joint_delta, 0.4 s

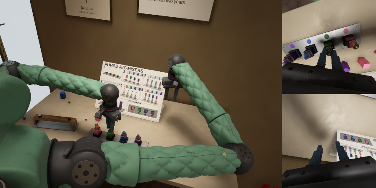R joints -24 82 45 115 92 -112 20, 529 -665 1032, 0 0 -100, 0 100 0, 40. L joints 95 -7 -90 110 -86 88 -117, 424 -327 933, 0 1 -100, 80 60 0, 16. Torso joints 565. Base. Camera -342 -317 1638, 82 -17 -54, -16 -99 6

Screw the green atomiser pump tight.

L490501507501493508188493 B500500500
